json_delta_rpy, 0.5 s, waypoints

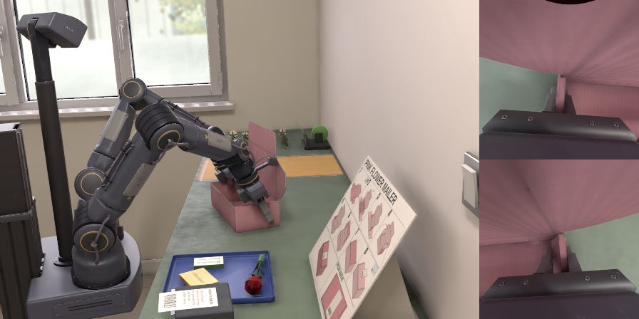R 550 -133 36, 41 2 -91, 3 -100 -1, 25. L 544 130 24, 41 1 -91, 3 -100 0, 9. Base. Camera 92 -1599 602, 25 94 -25, 96 -27 -5

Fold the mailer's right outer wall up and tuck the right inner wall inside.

{"right": {"position": {"x": 0.4, "y": -6.7, "z": 3.1}, "rotation": {"roll": -0.7, "pitch": 0.0, "yaw": -0.5}, "grip": 0.11}, "left": {"position": {"x": -0.5, "y": -0.4, "z": -3.7}, "rotation": {"roll": 0.0, "pitch": 0.4, "yaw": -0.3}, "grip": 0.06}}
